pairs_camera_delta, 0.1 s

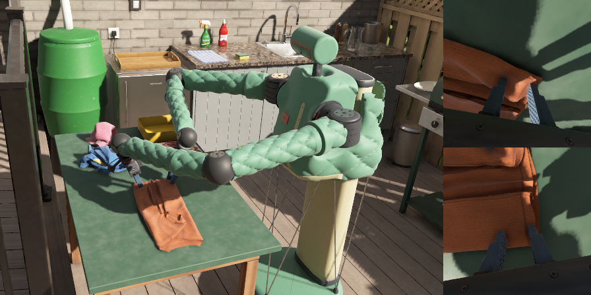R -225 141 2040, -37 89 28, -41 -42 81, 34. L -358 153 1991, 25 80 54, -41 -42 81, 33. Base. Camera 1856, 7 -90 -44

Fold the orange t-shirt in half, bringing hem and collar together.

R: position x=-1 y=+3 z=+1 | L: position x=+0 y=+3 z=+2 | base forward=+0 left=+0 turn_left=+0.0
